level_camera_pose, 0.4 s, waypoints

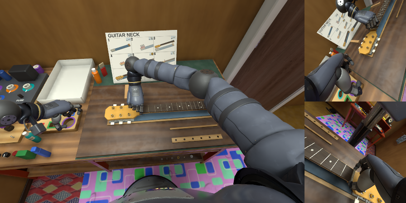R -59 563 362, 0 100 0, 8 0 -100, 25, tips 15 17 124, 16 70 125, 7 43 67, -10 40 59, -21 39 54. L -340 499 263, -1 100 0, -51 -1 -86, 37, tips 15 -11 113, 15 -82 113, 7 -44 74, -10 -40 66, -22 -39 60. Base. Head -9 54. Camera 1492, 0 81 59, 100 0 0
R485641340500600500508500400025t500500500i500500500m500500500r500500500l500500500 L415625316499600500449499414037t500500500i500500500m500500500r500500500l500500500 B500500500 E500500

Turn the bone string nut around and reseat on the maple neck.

R485636341500600500505500400010t501512498i501488498m500501496r500502497l500501497 L415625316499600500449499414036t499500500i499500500m500500499r500500499
